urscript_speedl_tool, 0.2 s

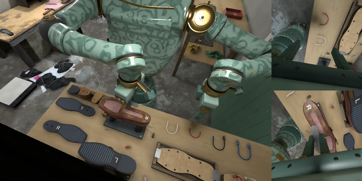R -5 450 273, 1 100 0, -55 1 -84, 15. L 281 492 274, 0 100 0, -34 0 -94, 88. Base. Camera 1498, 3 81 58, 100 -3 0

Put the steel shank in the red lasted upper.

speedl(in_tool([0.086, 0.015, 0.138, 0.03, -0.01, -0.63]), a=5) # right
rq_move(228) # right
speedl(in_tool([0.000, 0.000, 0.000, 0.00, 0.00, 0.00]), a=5) # left
rq_move(52) # left
set_base([0.000, 0.000, 0.00])
